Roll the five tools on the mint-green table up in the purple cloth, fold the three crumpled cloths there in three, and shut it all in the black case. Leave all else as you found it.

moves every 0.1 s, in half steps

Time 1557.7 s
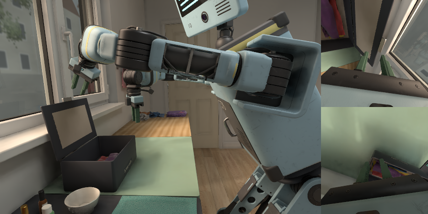C507 R466547482500600510544509411030e512488541 L411505453449577537419442510035e486479374

R465512467506534494496
R467514469508532494500
R467516471508532494496
R469520473506532494500
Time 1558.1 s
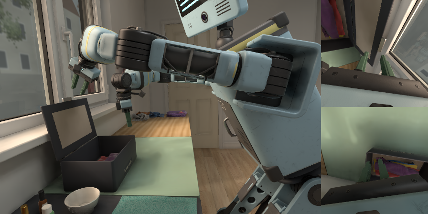C507 R459550476508599514521512403022e505490528 L411505453448577537419442510035e486479374

R475522477506532494496
R481524483508530496500
R488526488508528496500e489510462
R492534492506520496500
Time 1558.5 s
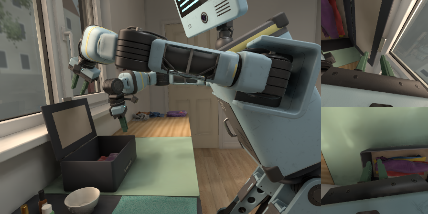C507 R455555473515598516502516401018e501493518 L411505453448577537420442510035e486480374

R494544496504512496500
R496556498504508498500
R498566498504506498500
R500568498504506498500
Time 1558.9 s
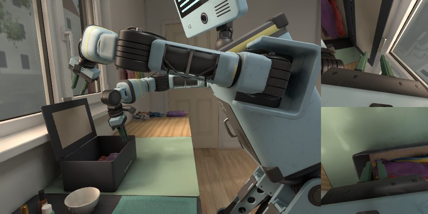C507 R454566472519597518495519402018e500500514 L411505453448577537419442510035e486480374

R500562500502504498500
R500546500502504498500
R500530500e500512488
R500516498
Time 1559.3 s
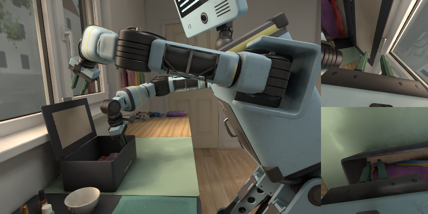C507 R454577472521596519493521402018e499506510 L411504453448577537420442510035e486480374

R500506500
hold
hold
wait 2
R500502500
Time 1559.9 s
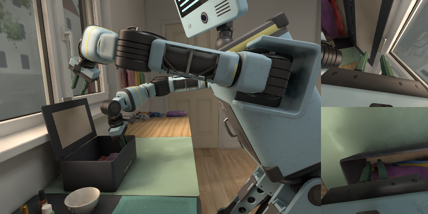C507 R454577472521596519493521402018e500506510 L411505453448577537419442510035e486480374

R500506500
R500510500
R500512500
R500512500
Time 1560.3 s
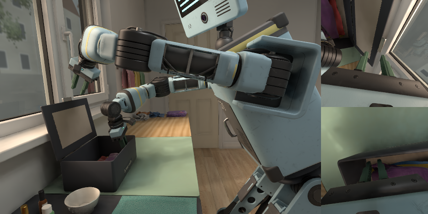C507 R454579472521596519493521402018e500507510 L411505453448577537419442510035e486480374

R500512500
R500512500
R500512500
R500512500
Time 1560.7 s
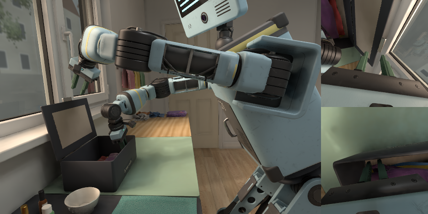C507 R454581472521596519493521402018e500509509 L411505453448577537419442510035e486480374

R500512500
R500512500
R500512500
R500510500
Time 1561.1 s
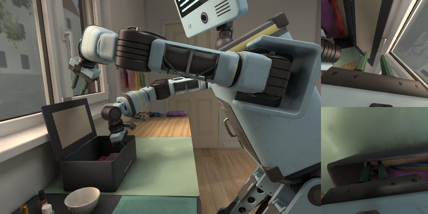C507 R454584472521596519493521402018e500510509 L411505453448577537419442510035e486480374

R500510500
R500512500
R500514500
R500512500
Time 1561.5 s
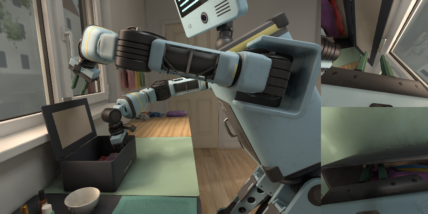C507 R454587472521596519493521402018e500512508 L411505453448577537419442510035e486480374

R500510500
R500510500
R500510500
R500508500498502498500
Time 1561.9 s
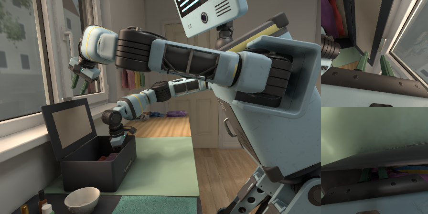C507 R454589472520596519493521402018e500513508 L411505453448577537419442510035e486480374

hold
R500500500500500500500
hold
hold
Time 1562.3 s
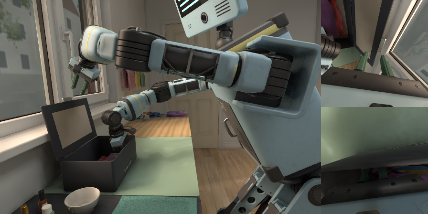C507 R454589472521596518492520402018e500514508 L411505453448577537419442510035e486480374

R498500502
R496500502
R492500500500500502500
R490500500
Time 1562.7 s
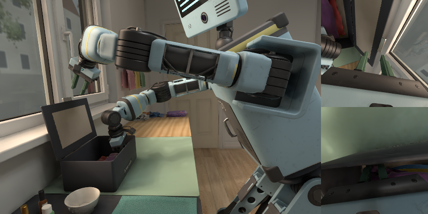C507 R453589472520596518492520402018e500514507 L411505453448577537419442510035e486480374

R490500502
R490500502500500502500
R490500500
R488500500502500502500
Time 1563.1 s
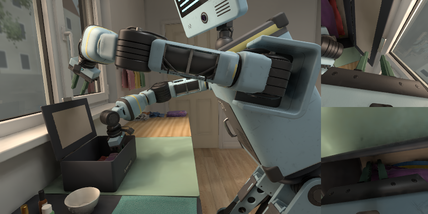C507 R451589472519596518492520402018e500514506 L411505453448577537419442510035e486480374

R488498500502500504500
R490494500500500506500
R492492502
R494492502500500502500
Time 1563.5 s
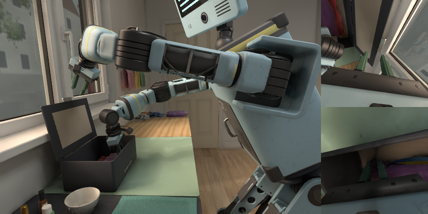C507 R449588473517597519491521403018e500513505 L411505453448577537419442510035e486480374

R494492500
R496490500
R498492500
hold
